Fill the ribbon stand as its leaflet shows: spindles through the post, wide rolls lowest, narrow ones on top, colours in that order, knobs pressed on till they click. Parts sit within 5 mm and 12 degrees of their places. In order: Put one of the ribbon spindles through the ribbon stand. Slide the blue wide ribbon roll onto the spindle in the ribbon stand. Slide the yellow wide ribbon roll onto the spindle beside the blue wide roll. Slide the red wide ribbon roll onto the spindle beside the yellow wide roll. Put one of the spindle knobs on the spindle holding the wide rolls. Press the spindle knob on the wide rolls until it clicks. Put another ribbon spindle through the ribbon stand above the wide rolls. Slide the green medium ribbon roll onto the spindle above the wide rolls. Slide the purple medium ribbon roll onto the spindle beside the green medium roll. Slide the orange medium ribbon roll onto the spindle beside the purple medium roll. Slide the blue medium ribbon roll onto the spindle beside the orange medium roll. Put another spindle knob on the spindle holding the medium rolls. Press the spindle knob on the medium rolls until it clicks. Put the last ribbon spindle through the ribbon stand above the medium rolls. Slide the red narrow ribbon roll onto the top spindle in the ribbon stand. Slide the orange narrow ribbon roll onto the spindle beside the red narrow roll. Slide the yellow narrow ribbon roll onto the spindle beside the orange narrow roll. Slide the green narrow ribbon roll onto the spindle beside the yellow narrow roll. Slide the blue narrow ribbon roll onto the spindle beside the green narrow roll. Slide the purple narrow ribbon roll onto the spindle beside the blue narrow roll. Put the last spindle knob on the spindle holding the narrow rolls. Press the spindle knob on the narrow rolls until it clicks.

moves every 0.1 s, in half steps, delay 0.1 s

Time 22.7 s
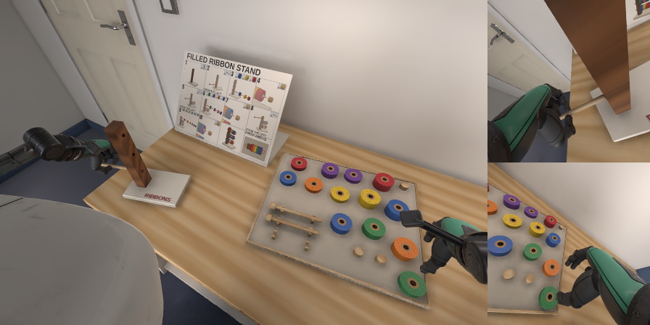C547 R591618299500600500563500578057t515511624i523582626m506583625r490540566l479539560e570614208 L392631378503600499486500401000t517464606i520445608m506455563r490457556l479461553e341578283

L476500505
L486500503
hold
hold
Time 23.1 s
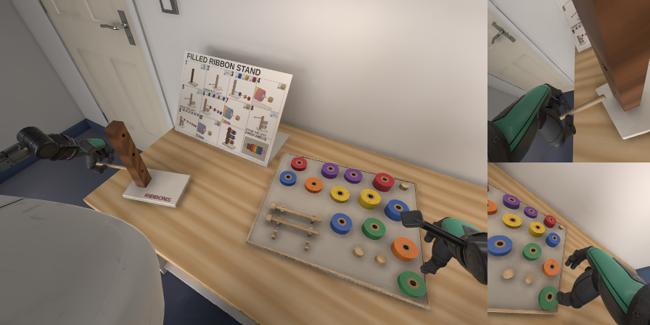C547 R591618299500600500563500578057t515511624i523582626m506583625r490540566l479539560e570614208 L388631379503600499486500401000t517464606i520445608m506455563r490457556l479461553e340578282

hold
hold
R483496519
R464492542500498500500
R441488567502494498500
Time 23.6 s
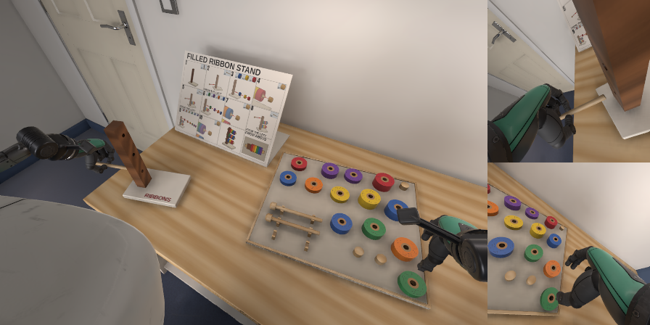C547 R589618302500600500563500578057t515511624i523582626m506583625r490540566l479539560e571614208 L388630379503600499486500401000t517464606i520445608m506455563r490457556l479461553e340578282

R428486581502490498500
R418486586502488496500
R414486582500488496500
R406488576502484494500
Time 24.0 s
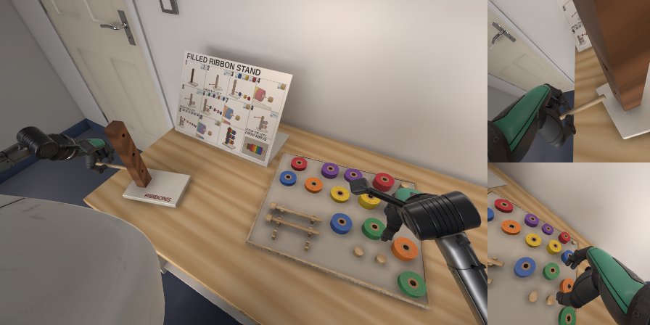C547 R575616318503600500558498581057t515511624i523582626m506583625r490540566l479539560e578604220 L388630379503600499486500401000t517464606i520445608m506455563r490457556l479461553e340578282

R399488569504480494500
R389492559504474492500
R386494549502470490500
R380496534503468488500
